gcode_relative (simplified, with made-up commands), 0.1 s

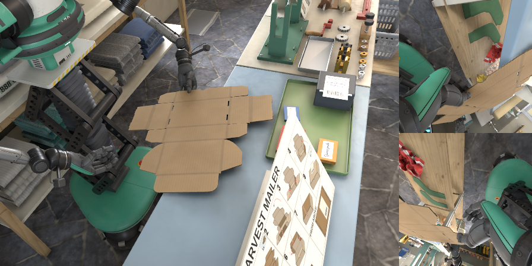R 303 -227 -3, 58 82 -1, -1 0 -100, 40, tips 15 19 124, 21 74 125, 4 74 125, -13 75 122, -27 77 109. L 432 156 -16, 31 -95 7, -19 1 98, 0, tips 14 -41 124, 18 -53 124, 4 -52 125, -12 -52 122, -29 -50 109. Base. Camera 881 -725 784, -30 62 -73, 93 35 -9

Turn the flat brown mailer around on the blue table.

G4 P0
